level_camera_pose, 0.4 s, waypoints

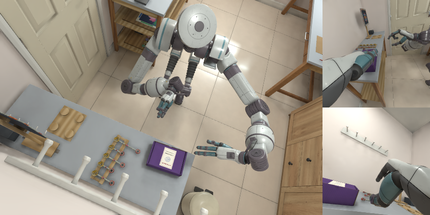R 139 1159 453, -34 48 -81, -41 -85 -33, 30, tips 21 23 153, 22 93 154, 9 54 93. L 462 1125 240, -4 94 33, 100 3 5, 35, tips 72 -128 91, 37 -177 120, 6 -189 126. Base. Camera 1285, 11 91 40, 99 -12 0
R535790363466548419459415467030t500500500i500500500m500500500 L615781310496594533600503505035t500500500i500500500m500500500 B500500500

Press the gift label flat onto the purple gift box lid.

done
